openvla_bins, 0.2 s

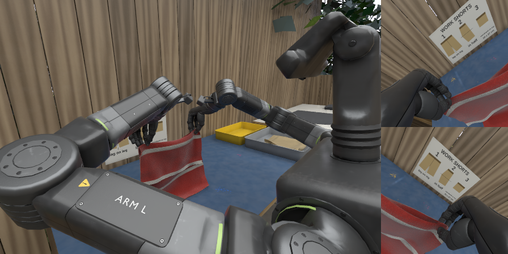R 19 17 797, -13 90 41, -67 -38 64, 5, tips 17 40 122, 21 61 126, 4 61 126, -13 53 121, -28 55 109. L -150 51 636, -13 90 41, 67 38 -64, 0, tips 18 -43 122, 22 -58 126, 4 -56 126, -13 -49 122, -28 -51 109. Base. Camera 491, -3 -97 -26

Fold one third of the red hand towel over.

121 119 133 131 127 130 0 128 128 128 128 128 128 128 128 128 128 128 128 128 128 128 121 117 132 130 128 130 0 128 128 128 128 128 128 128 128 128 128 128 128 128 128 128 128 128 128
